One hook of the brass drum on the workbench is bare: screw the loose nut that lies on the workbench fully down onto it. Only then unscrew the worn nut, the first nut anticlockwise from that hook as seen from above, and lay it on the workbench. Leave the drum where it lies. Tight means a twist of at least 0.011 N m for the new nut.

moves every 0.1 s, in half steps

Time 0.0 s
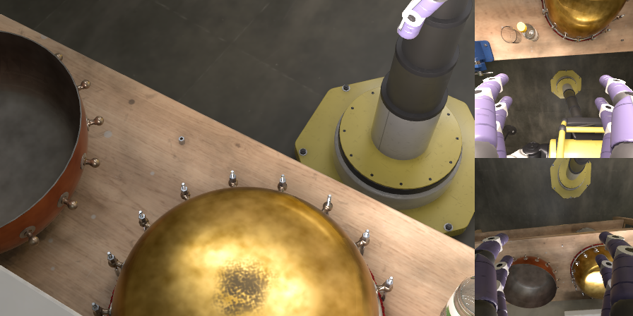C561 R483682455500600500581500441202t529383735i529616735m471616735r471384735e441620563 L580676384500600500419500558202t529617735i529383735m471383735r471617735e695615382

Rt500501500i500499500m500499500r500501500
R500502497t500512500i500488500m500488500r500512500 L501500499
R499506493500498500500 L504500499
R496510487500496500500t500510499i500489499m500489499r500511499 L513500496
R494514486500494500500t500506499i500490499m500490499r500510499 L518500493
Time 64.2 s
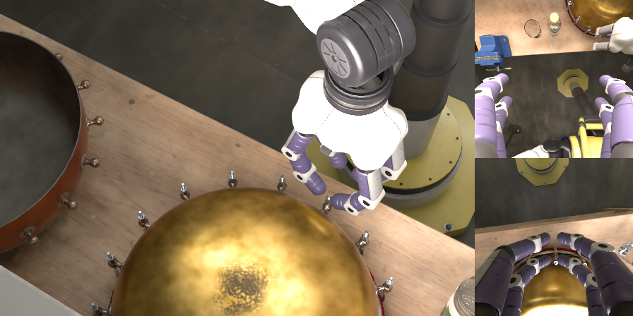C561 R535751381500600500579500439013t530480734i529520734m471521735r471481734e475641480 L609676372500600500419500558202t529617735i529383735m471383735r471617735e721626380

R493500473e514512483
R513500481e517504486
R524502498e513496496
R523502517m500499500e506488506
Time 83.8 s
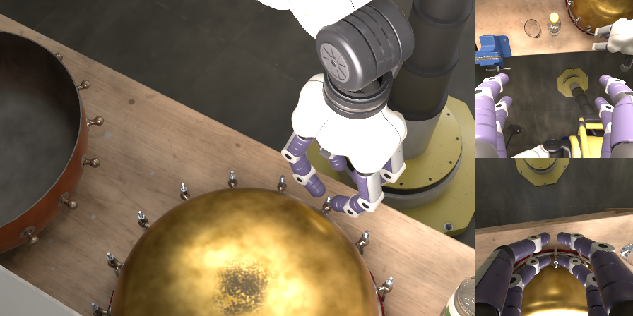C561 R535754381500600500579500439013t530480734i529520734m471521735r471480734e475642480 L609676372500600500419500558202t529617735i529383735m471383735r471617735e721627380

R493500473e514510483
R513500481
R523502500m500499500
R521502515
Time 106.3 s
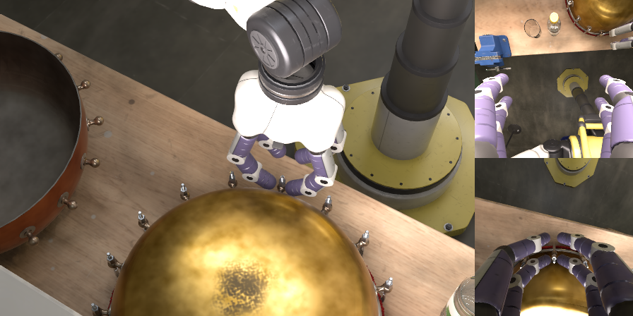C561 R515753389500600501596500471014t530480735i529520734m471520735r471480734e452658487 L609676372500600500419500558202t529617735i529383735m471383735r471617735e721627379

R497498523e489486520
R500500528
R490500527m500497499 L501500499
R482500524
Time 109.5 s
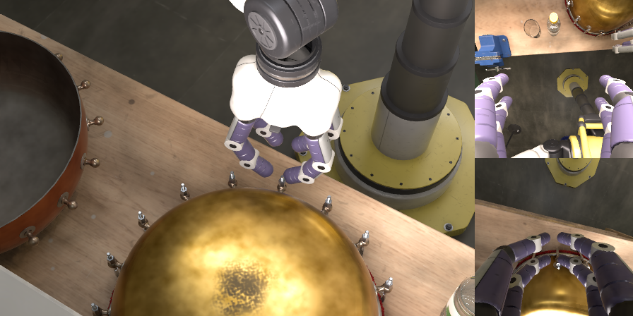C561 R514753395500600500596500471014t530480735i529520734m471522735r471480735e449655491 L608676373500600500419500558202t529617735i529383735m471383735r471617735e721627379

R485500519
R524500501
R572500481e545494457
R559500474m500501500e546492458
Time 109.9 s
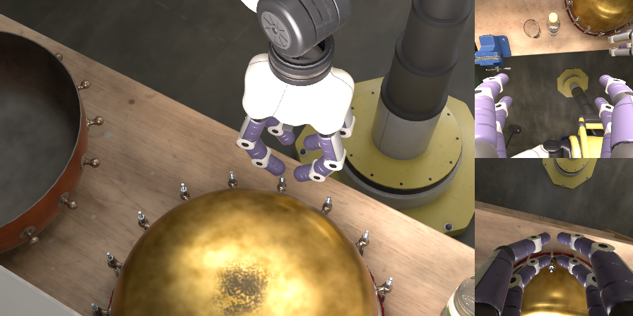C561 R522753394500600500596500471014t530480735i529520734m471519734r471480735e451655490 L608676373500600500419500559202t529617735i529383735m471383735r471617735e721627379

R501500479 Le501496504
R466500481
R470500471
R486500475
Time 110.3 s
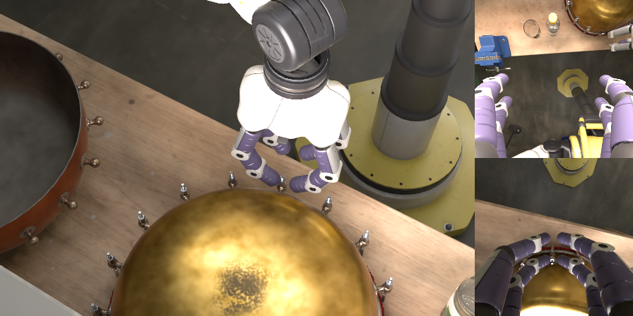C561 R517753389500600501596500470014t530480735i529520734m471520734r471479735e453656487 L608676373500600500419500559202t529617735i529383735m471383735r471617735e721626379

R491502497
R493500510
L497498503
hold
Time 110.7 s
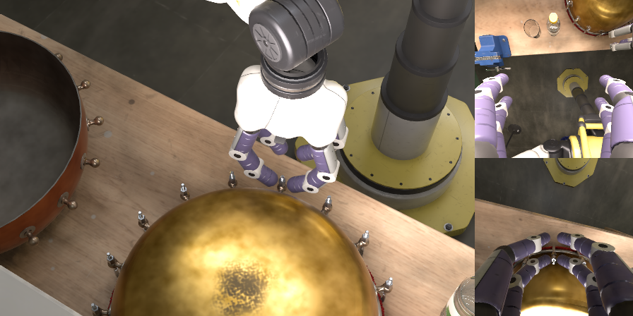C561 R516753390500600500596500471014t530480735i529520734m471520734r471480735e452657488 L608676373500600500419500559202t529617735i529383735m471383735r471617735e721627380

R499500499
hold
hold
R491500497
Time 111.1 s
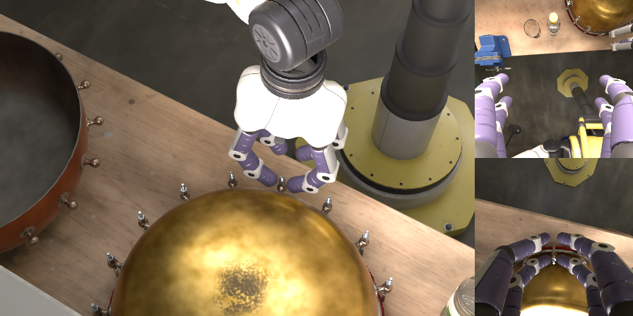C561 R516753390500600500596500471014t530480735i529520734m471520734r471480735e452657488 L608676373500600500419500558202t529617735i529383735m471383735r471617735e721627379

R484500499
R493500510
R503500523
R499500527m500496500e489488520
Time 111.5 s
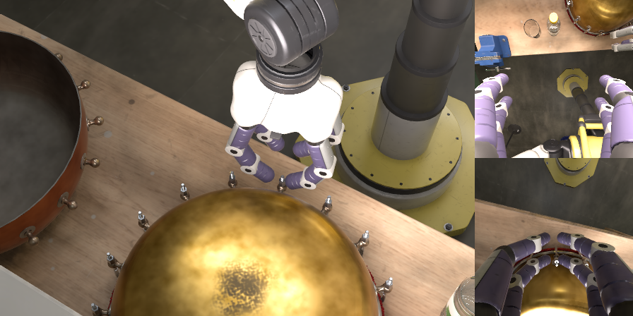C561 R515753392500600500596500471014t530480735i529520734m471522735r471480735e450657490 L608676372500600500419500558202t529617735i529383735m471383735r471617735e721627379

R486500526
R483500523m500496500
R493500516
R538500495m500497499
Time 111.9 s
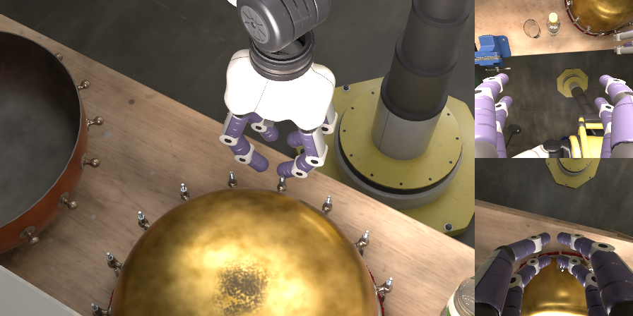C561 R513753396500600500596500471014t530480735i529520734m471518735r471480735e447655494 L608676373500600500419500559202t529617735i529383735m471383735r471617735e721627379

R575500478m500500499e549492456
R545500474m500501500
R486498480m500502500
R464498479
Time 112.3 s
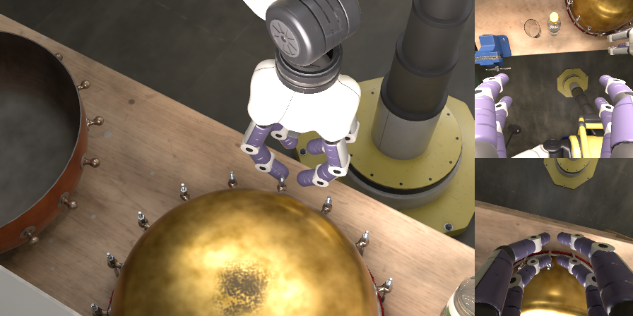C561 R519753392499600501596501471014t530480735i529520734m471519734r471480735e454655487 L608676373500600500419500558202t529617735i529383735m471383735r471617735e721627380

R474500469
R481502479
R479502499
R485500519e486490520
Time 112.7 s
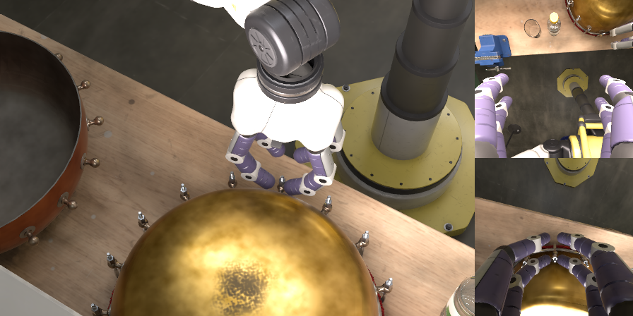C561 R515753389500600501596500471014t530480735i529520734m471521735r471480735e452658487 L609676372500600500419500558202t529617735i529383735m471383735r471617735e721627380

R502498527
R497498528
R485500527m500497499
R480500523m500497499
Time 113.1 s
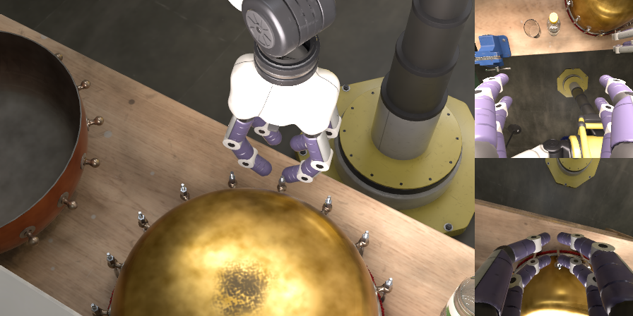C561 R513753395500600500596500471014t530480735i529520734m471522735r471480735e449656492 L608676373500600500419500558202t529617735i529383735m471383735r471617735e721627379

R493500516
R540500494e522492480
R573500477e549490456
R544500475m500501500
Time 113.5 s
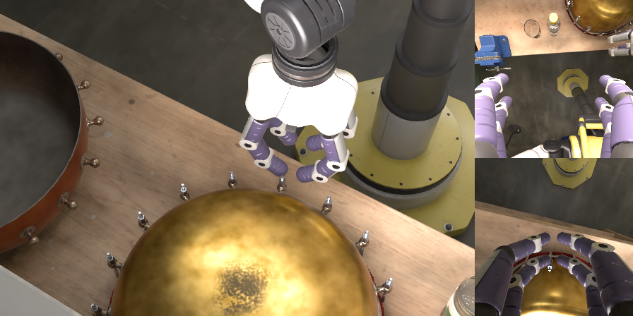C561 R522753393500600500596500471014t530480735i529520734m471519734r471480735e452655489 L608676372500600500419500558202t529617735i529383735m471383735r471617735e721626379

R487500482
R464498479
R474498469
R481500479
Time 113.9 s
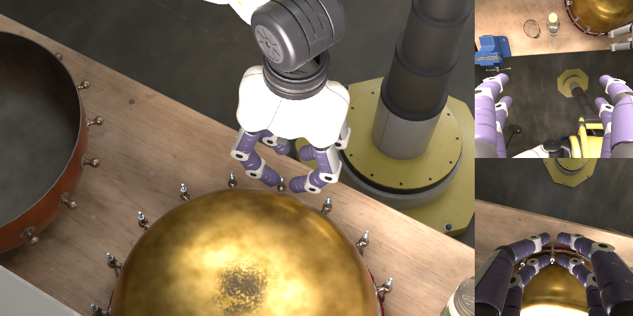C561 R517752389500600501596500471014t530480735i529520734m471520734r471479735e453657487 L608676372500600500419500559202t529617735i529383735m471383735r471617735e721627379

R479502499
R486500520e486490520
R499498527
R497498528
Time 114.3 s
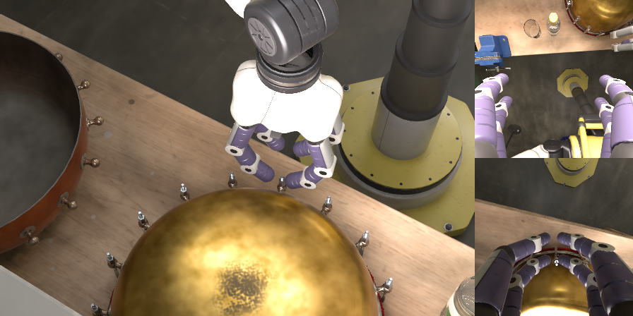C561 R515752392500600500596500471014t530480735i529520734m471522735r471480735e451656490 L608676373500600500419500559202t529617735i529383735m471383735r471617735e721627379

R486502526m500497500
R482500521m500497500
R493500516m500496500
R540498497e521492481
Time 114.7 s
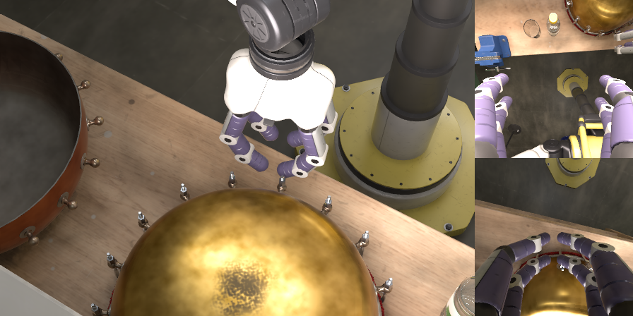C561 R513753396500600499596500471014t530480735i529520734m471519735r471480735e447656494 L608676373500600500419500559202t529617735i529383735m471383735r471617735e721627379

R575500478m500500499e549490456
R542500474m500501500
R488500480
R463498478
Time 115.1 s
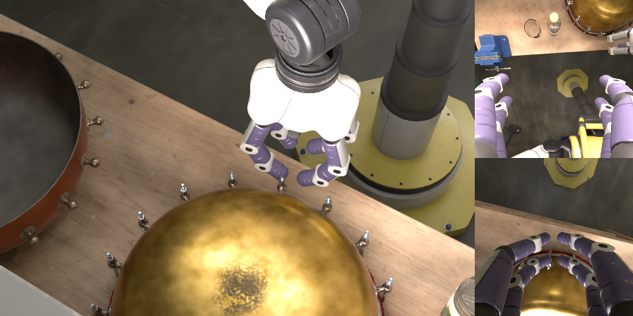C561 R519752392499600501596501471014t530480735i529520734m471519735r471480735e454655487 L608676373500600500419500558202t529617735i529383735m471383735r471617735e721627379

R474500469
R481502479
R479502499
R487498519e486490520
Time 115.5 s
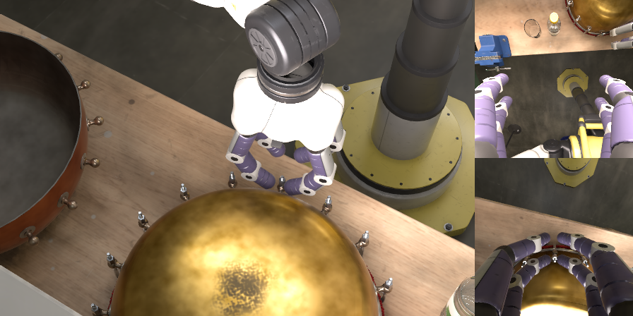C561 R515753389500600501596500471014t530480735i529520734m471521735r471480735e452657487 L609676372500600500419500558202t529617735i529383735m471383735r471617735e721627379

R500498528e487484521
R497500528m500498499
R485500527
R480500523m500498499
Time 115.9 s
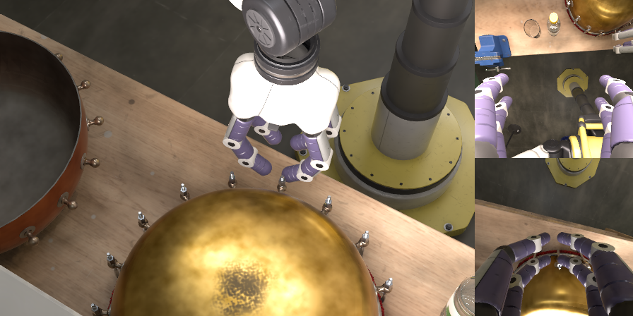C561 R513752395500600500596500471014t530480735i529520734m471521735r471480735e449655492 L608676372500600500419500558202t529617735i529383735m471383735r471617735e721627379

R494500514m500497499
R540500494e522496480
R573500477m500499500e549492456
R542498474m500501500
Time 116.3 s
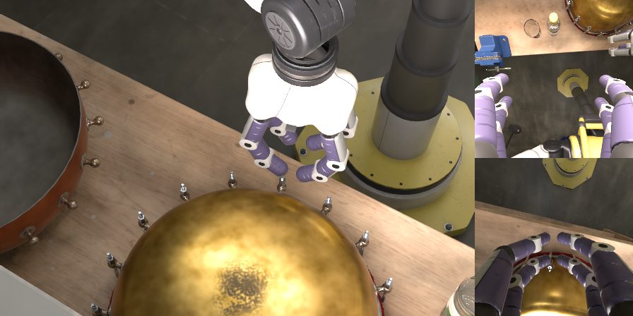C561 R522752393500600500596500471014t530480735i529520734m471519734r471480735e452655489 L608676372500600500419500558202t529617735i529383735m471383735r471617735e721627379

R487498482
R464500479
R474500469
R481500479
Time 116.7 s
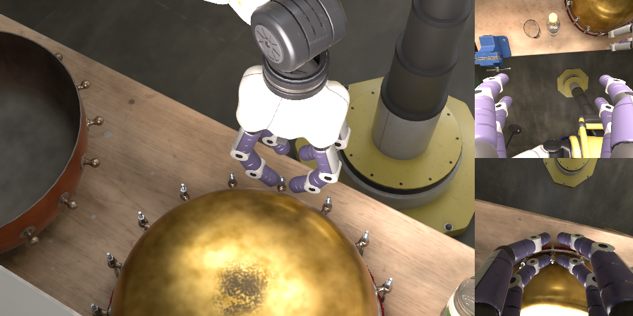C561 R517752388500600501596500471014t530480735i529520734m471520734r471479735e453657487 L608676372500600500419500559202t529617735i529383735m471383735r471617735e721627379

R479500499e490496513
R485500519
R499500527
R497500528
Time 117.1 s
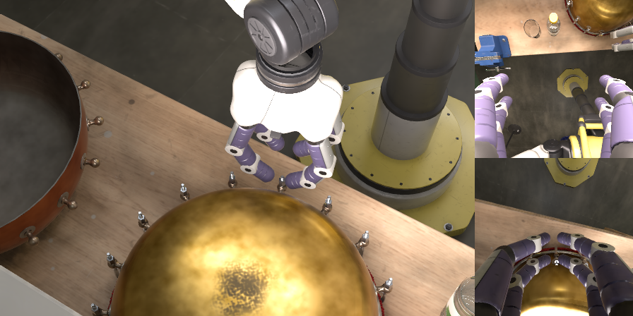C561 R515752392500600500596500471014t530480735i529520734m471522735r471480735e451656490 L608676372500600500419500559202t529617735i529383735m471383735r471617735e721627379

R488500527m500497499
R483498523m500496499
R493500516
R538500495e521494481
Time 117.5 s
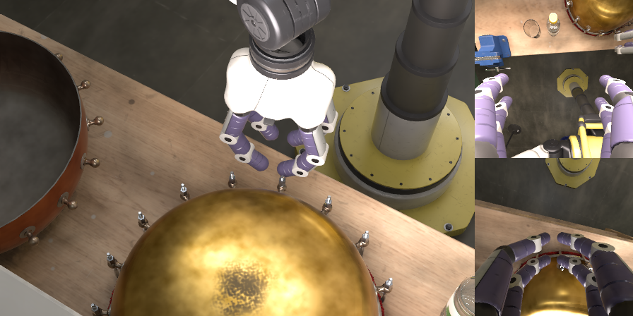C561 R513752396500600499596500471014t530480735i529520734m471519734r471480735e447655494 L608676373500600500419500559202t529617735i529383735m471383735r471617735e721627379

R573500477m500500501e549492456
R544498475m500501500e536496466
R487500482m500501500e504504493
R463500478e493508501
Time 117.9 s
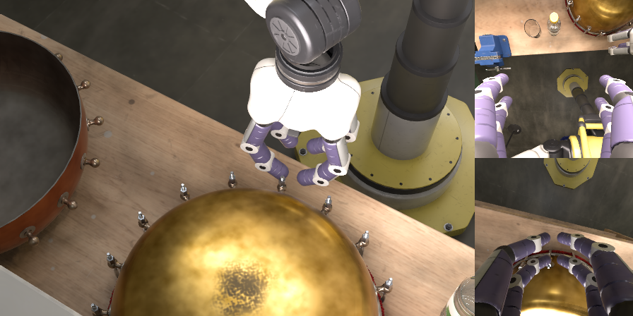C561 R519752392499600501596501471014t530480735i529520734m471519734r471480735e454655488 L608676373500600500419500558202t529617735i529383735m471383735r471617735e721627379

R474500469
R490500482
R492500503
hold
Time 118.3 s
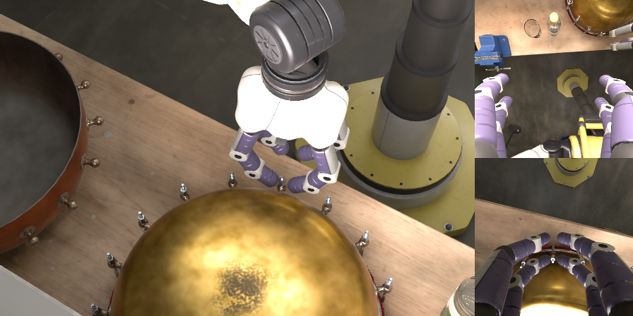C561 R516752390500600501596500471014t530480735i529520734m471519734r471480735e453656487 L609676373500600500419500558202t529617735i529383735m471383735r471617735e721627379

hold
hold
hold
hold
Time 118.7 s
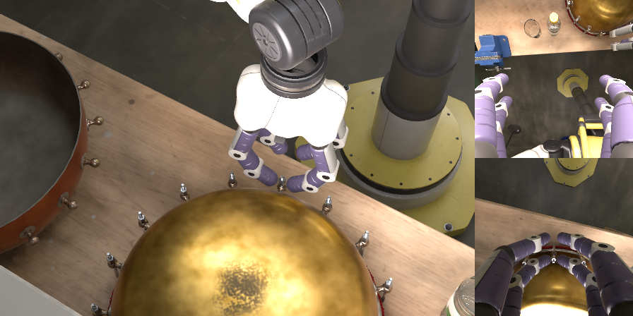C561 R516752390500600500596500471014t530480735i529520734m471519734r471480735e452656488 L608676373500600500419500558202t529617735i529383735m471383735r471617735e721627379

hold
hold
R497500500
hold
R499500501
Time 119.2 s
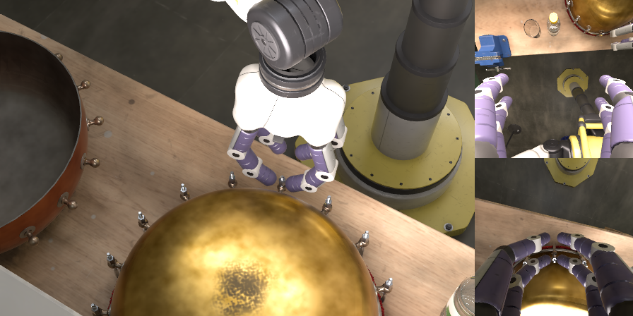C561 R516752390500600500596500471014t530480735i529520734m471520734r471480735e452656488 L608676373500600500419500559202t529617735i529383735m471383735r471617735e721627379

hold
hold
R491500497
R486500497
R494502509
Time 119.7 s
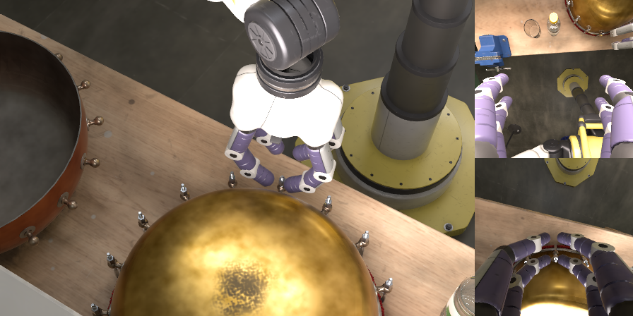C561 R514752389500600500596500471014t530480735i529520734m471522735r471480735e452656488 L608676372500600500419500558202t529617735i529383735m471383735r471617735e721627379

R504502521
R499500530
R486498528m500496499e482490524
R483500523
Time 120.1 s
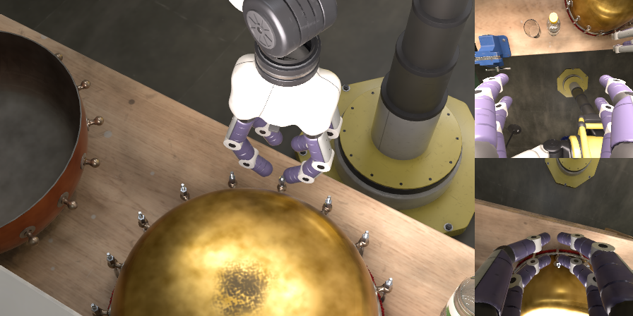C561 R514752394500600500596500471014t530480735i529520734m471522735r471480735e449655492 L608676373500600500419500559202t529617735i529383735m471383735r471617735e721627379

R496500516m500495499
R540500497
R573498477m500499500e548494457
R542500474m500502500e536494468
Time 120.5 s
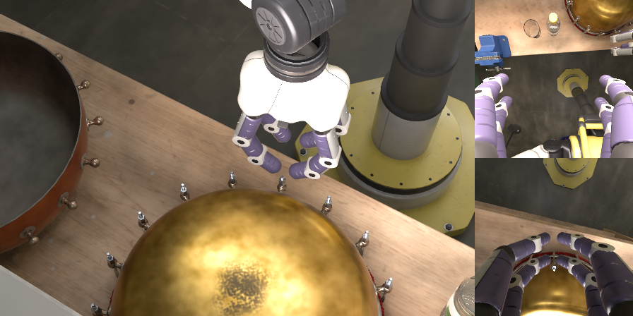C561 R520752394500600500596500471014t530480735i529520734m471518734r471480735e452655490 L608676373500600500419500558202t529617735i529383735m471383735r471617735e721627379

R488500480
R464498479
R474500469
R483500480
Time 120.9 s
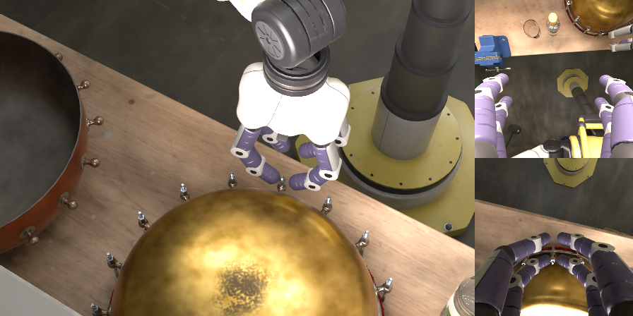C561 R517752389500600501596500470014t530480735i529520734m471520734r471480735e453656487 L608676373500600500419500559202t529617735i529383735m471383735r471617735e721627379

R479500499
R485500519
R500500528497500500500e485486524
R499500530
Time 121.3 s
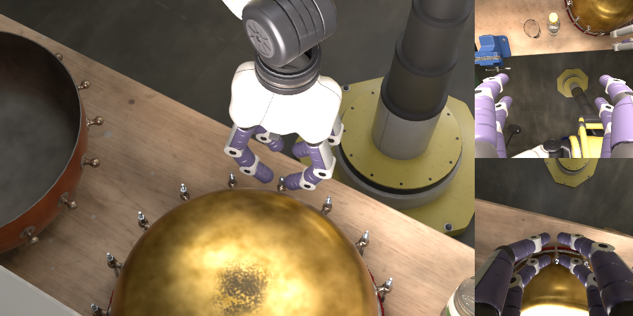C561 R515752391500600500596500471014t530480735i529520734m471523735r471480735e451656490 L608676373500600500419500559202t529617735i529383735m471383735r471617735e721627379

R488500527m500496499
R480500523
R493500516m500496499
R541498495
